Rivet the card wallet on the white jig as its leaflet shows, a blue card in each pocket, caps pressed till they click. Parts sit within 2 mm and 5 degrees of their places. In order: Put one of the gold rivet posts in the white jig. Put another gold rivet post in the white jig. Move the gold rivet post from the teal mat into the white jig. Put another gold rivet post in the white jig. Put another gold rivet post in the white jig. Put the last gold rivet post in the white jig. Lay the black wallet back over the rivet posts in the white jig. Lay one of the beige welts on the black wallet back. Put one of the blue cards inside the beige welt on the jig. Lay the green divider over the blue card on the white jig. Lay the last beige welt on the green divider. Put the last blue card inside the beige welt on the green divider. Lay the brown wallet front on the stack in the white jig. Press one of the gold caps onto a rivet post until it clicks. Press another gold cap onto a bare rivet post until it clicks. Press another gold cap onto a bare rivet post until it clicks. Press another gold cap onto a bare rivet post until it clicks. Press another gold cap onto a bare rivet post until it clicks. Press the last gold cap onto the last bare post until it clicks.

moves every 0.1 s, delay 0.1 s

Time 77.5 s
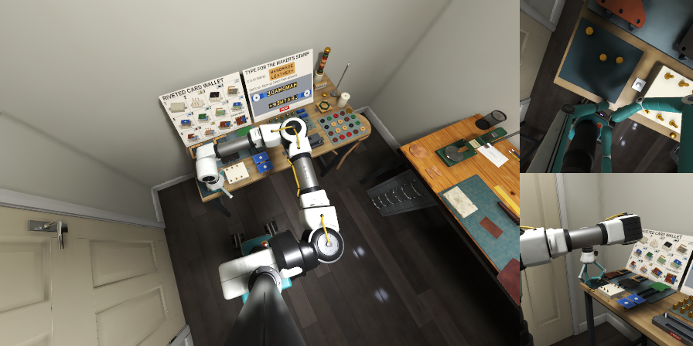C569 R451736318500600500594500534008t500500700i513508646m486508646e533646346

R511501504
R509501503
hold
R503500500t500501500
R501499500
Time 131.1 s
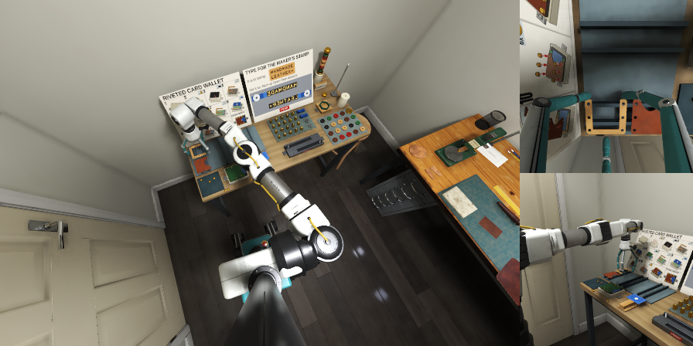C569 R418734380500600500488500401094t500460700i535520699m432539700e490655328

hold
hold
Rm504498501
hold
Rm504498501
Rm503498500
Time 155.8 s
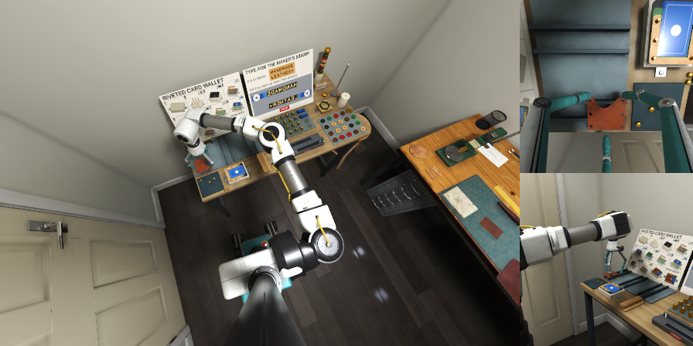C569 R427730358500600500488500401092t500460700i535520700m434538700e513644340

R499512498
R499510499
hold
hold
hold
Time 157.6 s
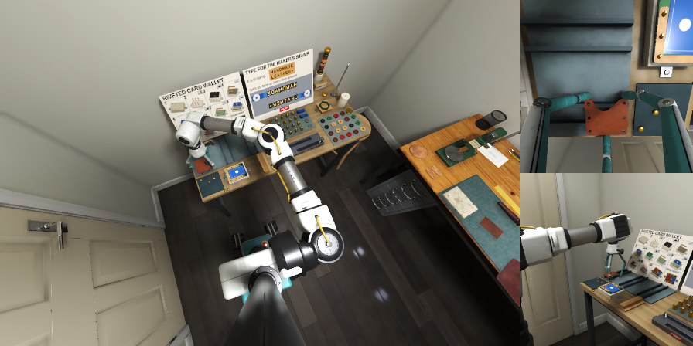C569 R426735358500600500488500401088t500460700i536520700m439536700e513647340

Rt500500499i498501499m502497500
Rt500499499i498501500
R500497499m503497500
R500491499m504498500
R503483498t500501501i499501501m504499501
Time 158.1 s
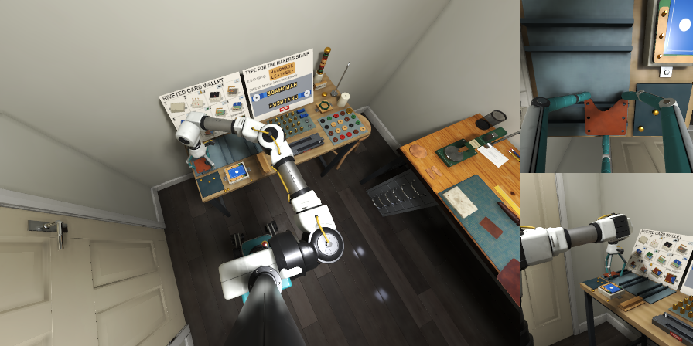C569 R426735358500600500488500401088t500459699i535520699m439534700e513647340

R510475495501500499500m505500501
R522474492
R538482488501500498500t500501500i498500500m504499500e534479509
R550492484501500497500e544484511
R556497482e549486510
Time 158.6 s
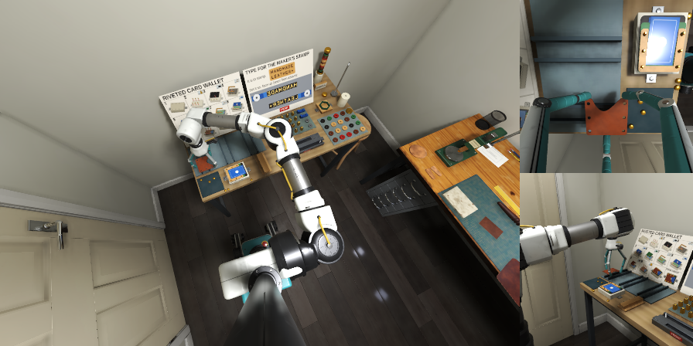C569 R434726356501600501488501401088t500460700i535521700m440536700e521640342

R557499481500500497500e549490508
R555498482500500497500
R551499483500500497500
R545499485500500497500
R538500487
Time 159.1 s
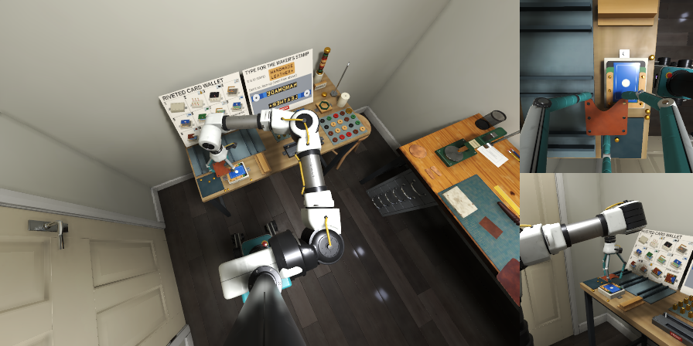C569 R458726349504600503488503401088t500460700i535520700m440536700e542635346

R531502489
R522504492
R513507495
R505506497
R501504498500500499500
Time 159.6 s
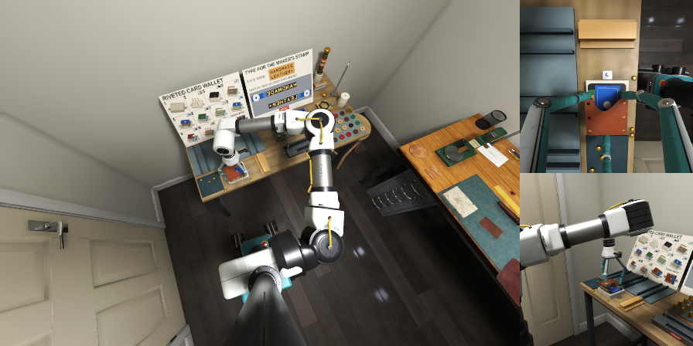C569 R470728345506600503488503401088t500460700i535520700m440536700e553634346

hold
hold
hold
R500501500
R500503500500501500500
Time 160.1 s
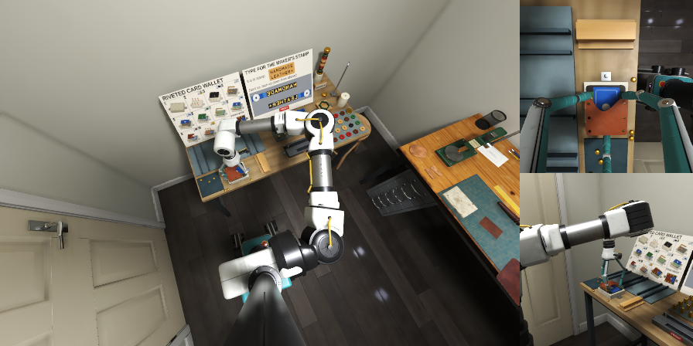C569 R471729345506600502488503401088t500460700i535520700m440536700e553635346

R500505500
R499505500
R499503499
hold
hold
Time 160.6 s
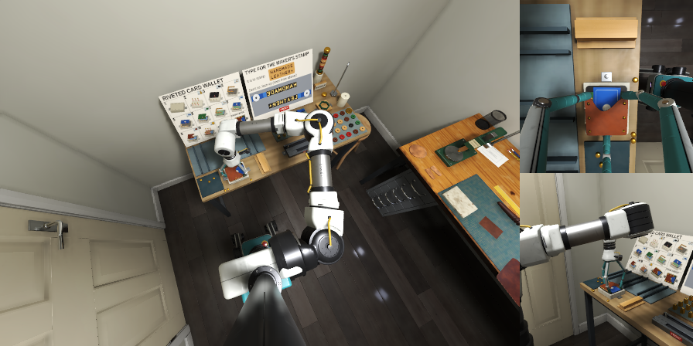C569 R471731345506600502487503401088t500460700i535520700m440536700e552636346

hold
Rt500496500i502501500m497501500
Rt500495500i503502500m497502499
Ri504502500m496502499
Ri502501500m498502500
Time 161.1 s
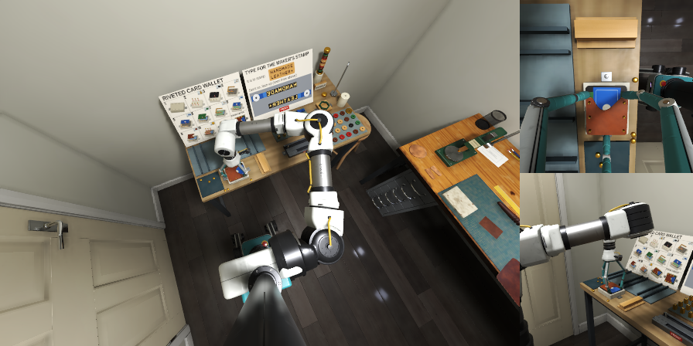C569 R471731345506600502487503401094t500456700i537521700m437537700e552636346

Rm499500500
Rm499500501
Rm499500500
hold
Rm499500500
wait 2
R504497501500500502500
R509494503499500504500
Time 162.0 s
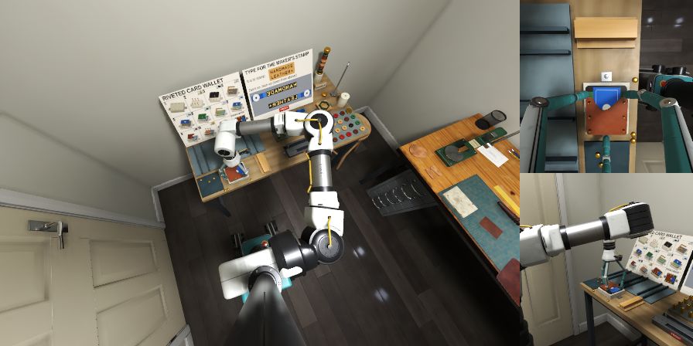C569 R471731345506600502487503401097t500455700i538522700m434538700e552636346

R515493505497500509500
R517494505495499512500
R516496505495499510500
R512497504
R506498502
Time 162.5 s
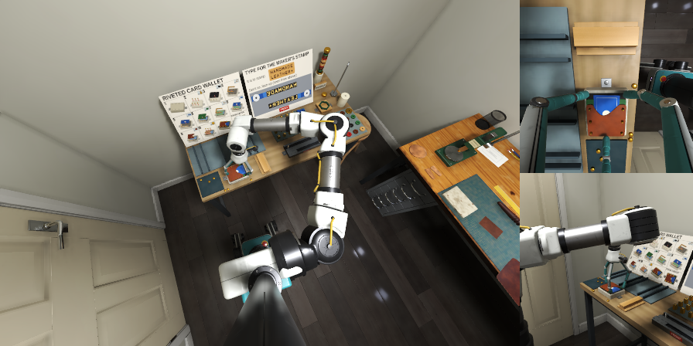C569 R476729347494600498488497401097t500455700i538522700m434538700e567639345

hold
hold
Rt500514500i489494500m493504500
Ri486492500
Rt500514500i487492500m494504500
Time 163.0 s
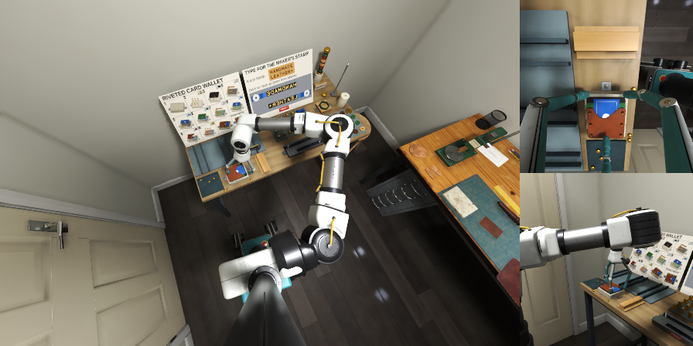C569 R477729347493600496488496401095t500458700i536521700m432539700e570639344

Rt500509500i491495500
hold
hold
hold
hold
hold
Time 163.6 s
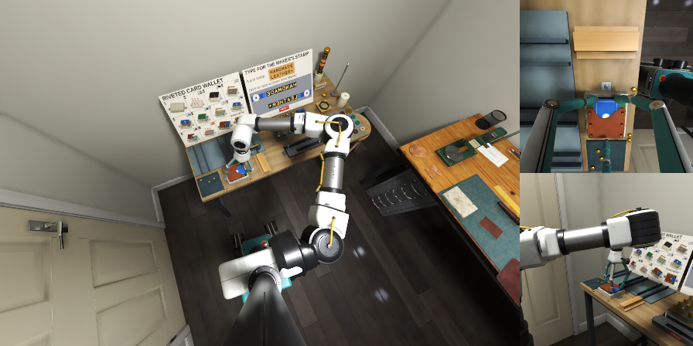C569 R478729347493600496488496401077t500475700i521512700m426543700e570639344

R500500499
R500501499
R499502499
R499502499
R499502499
R499502499
R499502498
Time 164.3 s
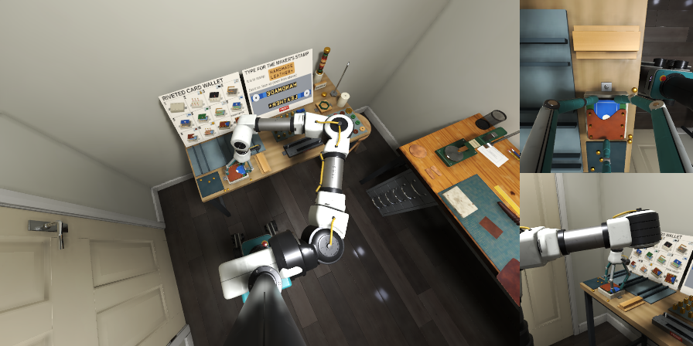C569 R478730348493600496488496401077t500475700i521512700m426543700e570640344

R498501498
R498500498
R497499498
hold
R498499498
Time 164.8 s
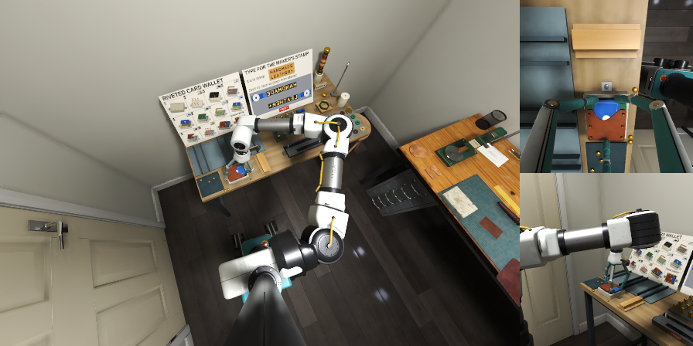C569 R477731347493600496488496401077t500475700i521512700m426543700e569640344

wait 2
R500499499
R501500499
R502501500
hold
R499501499
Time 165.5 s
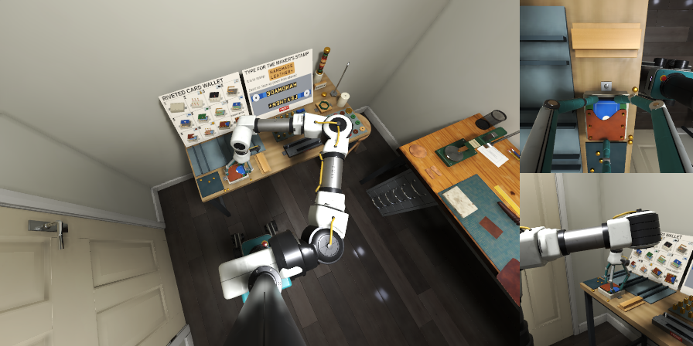C569 R477731347493600496488496401077t500475700i521512700m426543700e569640344

R498500498i501500499
hold
Ri501500498
Rt500501499i500500499
Ri500500501
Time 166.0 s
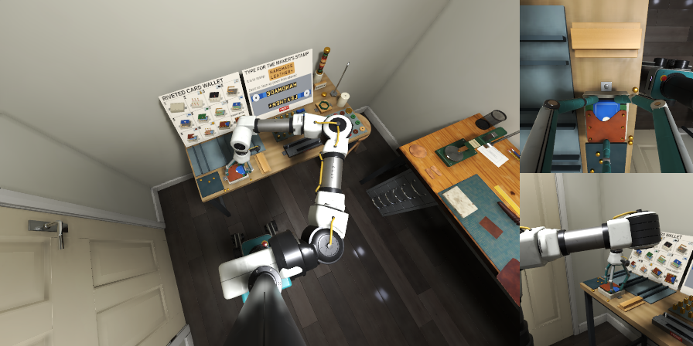C569 R477732347493600497488496401077t500475700i521512698m426543700e569641344

Rt500501499
hold
R499499499i499500500
Rt500499501
R499497499
R500493499i499501500
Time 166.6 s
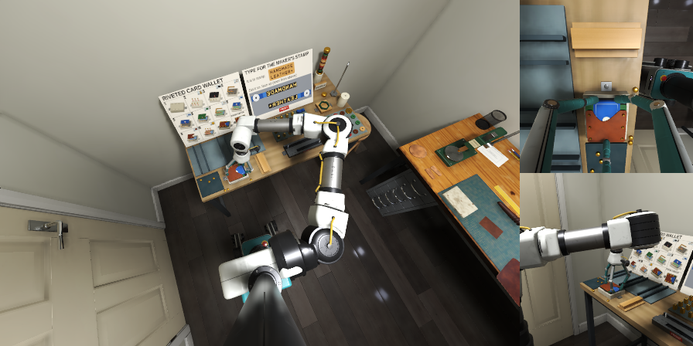C569 R477732347493600496488496401076t500476699i521512700m426543700e569641344

R500488499
R500486499
R500487499i501499500
R500489499
hold
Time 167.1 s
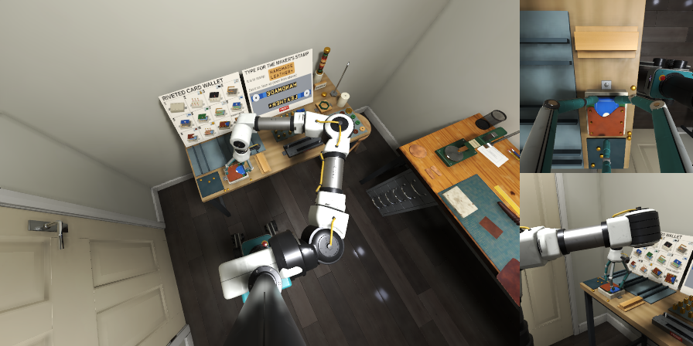C569 R477727347493600497488496401077t500475700i521512699m426543700e569639344

R499496499
hold
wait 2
Rt500499500i501501500
Rt500486504i512507504m498501500
Rt500461505i533520505m495503500
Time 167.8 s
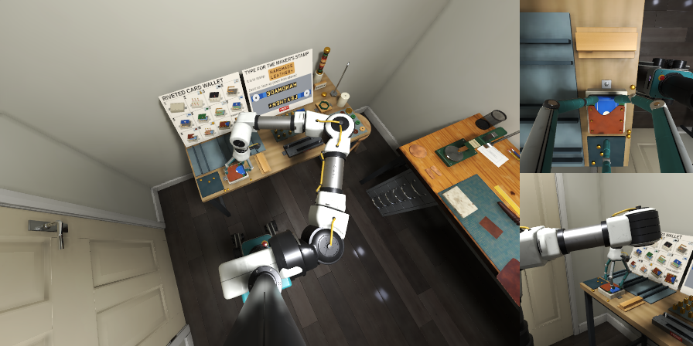C569 R477726347493600496488496401077t500475700i521512699m426543700e570638344

Rt500448502i550529502m492504500
Rt500451497i548528496m493504500
Rt500466495
Rt500483496i513507496
hold
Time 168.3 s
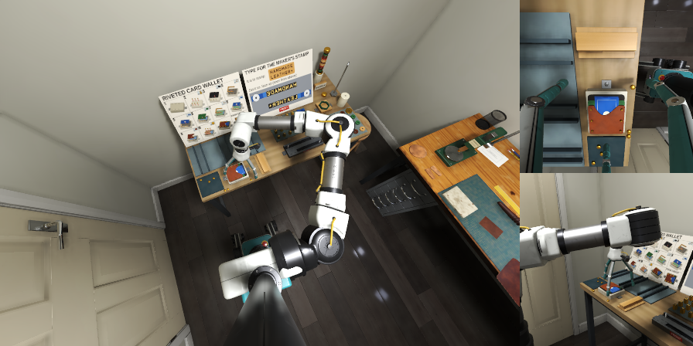C569 R477726347493600496488496401175t500407701i581547700m417548700e570638344

hold
R504499493t500503500i497498500m503498500
R509499487501500499500t500509500i492495500m508495500
R515498479502500497500t500512500i490494500m510494500e511491496
R519498474502499495500t500512500i490495500m509495500
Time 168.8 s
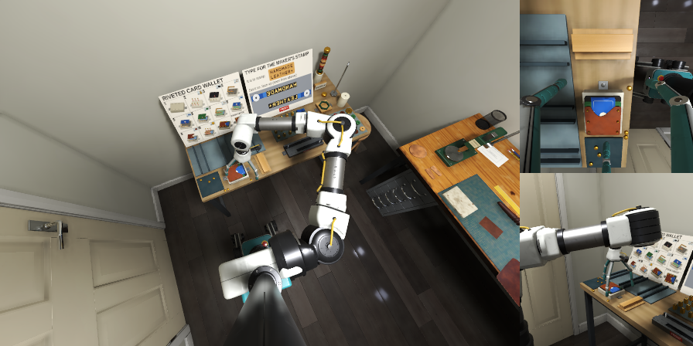C569 R479726346493600497488496401170t500408700i579545700m421546700e571638343

R519499473502499494500t500512500i490495500m509495500
R518499475502499495500t500512500i490495500m509495500
R514499481t500512500i490494500m509495500
R510499486t500512500i490494500m509495500
R505499492500500499500t500512500i490494500m509495500
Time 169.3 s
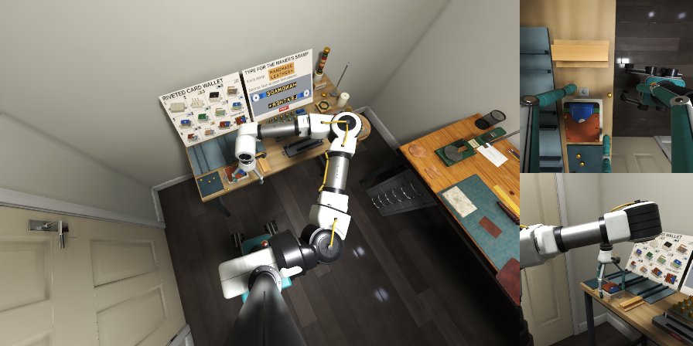C569 R487726336499600500489500401132t500429700i563536700m436537700e574635343

Rt500512500i490494500m509495500
Rt500512500i490494500m509495500
Rt500512500i490494500m509494500
Rt500512500i490494500m510494500
Rt500512492i490494499m510494500
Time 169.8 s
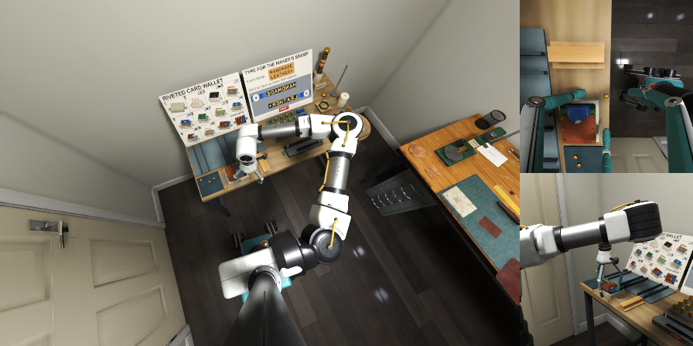C569 R488726335500600500489500401092t500451700i545526700m452528700e574634342

Rt500512481i490494489m510494499
Rt500512471i490494479m510494488
Rt500511477i490494471m511494478
Rt500511488i491495479m510494471
Rt500511497i491495489m509495480
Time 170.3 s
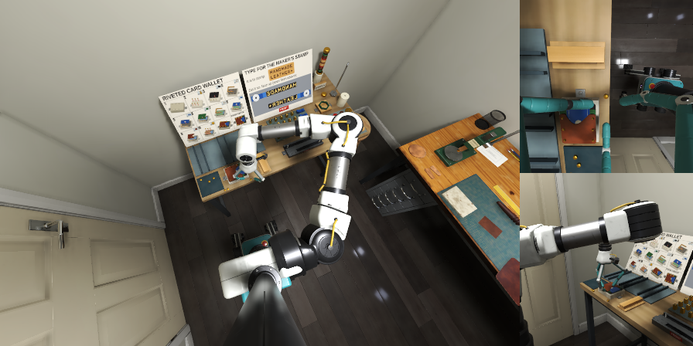C569 R488726335500600500489500401049t500471669i527515673m471517683e574634342

Rt500510499i492495497m508495489
Ri491495499m508496497
Rt500504500i496498500m505497500
Ri496498500m504498500
Rm504498500
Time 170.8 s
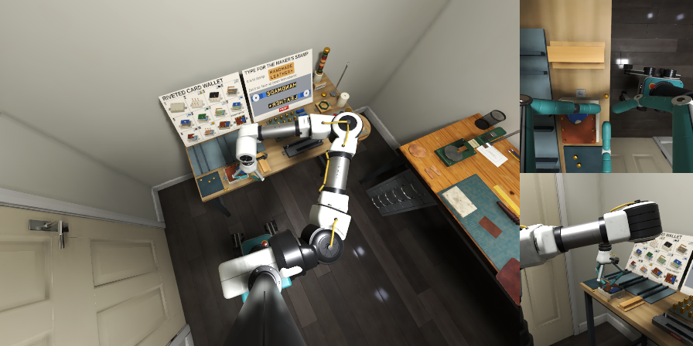C569 R488726335500600500489500401024t500484668i516509667m482510668e574635342

Rt500502499i497498499m503499499
Rt500500499i499500500m503499500
Rt500499500m501499500
Rt500499501
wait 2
R500505499
R500512499
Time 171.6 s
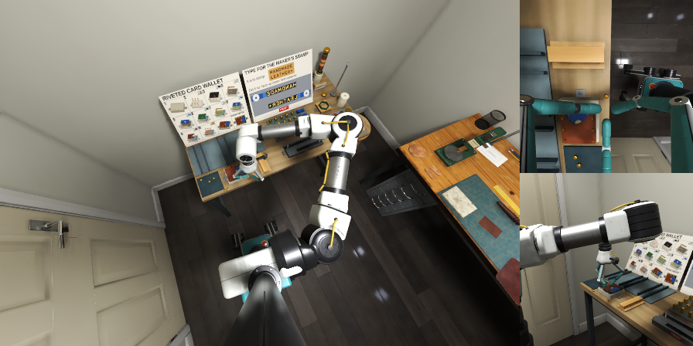C569 R488726335500600500489500401019t500484668i513508667m486508667e574635342

R500523499
R499529499
R499530499
R499526499
R499519498
